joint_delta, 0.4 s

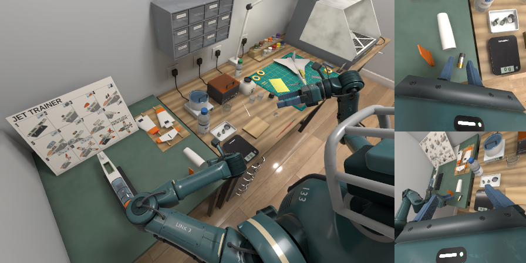R joints 54 42 -11 126 -94 90 37, 429 -145 1109, 48 70 -53, 56 -71 -43, 110. L joints 77 45 -84 137 -131 91 84, 405 127 880, 53 -4 -84, -9 -100 -1, 31. Torso joints 311. Base. Camera 91 378 1582, 55 -28 -78, -42 -91 2

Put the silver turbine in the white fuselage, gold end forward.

R502500500499501501501500 L456489461485425471504500
